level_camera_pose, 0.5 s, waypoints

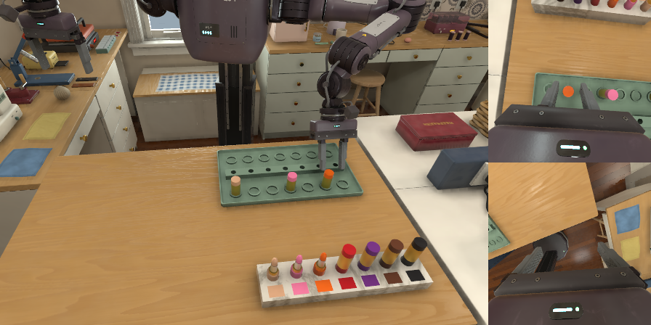R -443 316 719, 0 100 0, -98 0 18, 110. L 243 527 590, 5 88 -48, -99 0 -12, 42. Base. Camera 1500, 1 66 75, 100 -1 0
R389579430500600500402500518110 L561632398505588452401500488042 B500500500

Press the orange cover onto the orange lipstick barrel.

R389579429 L561634399505587452401500489042
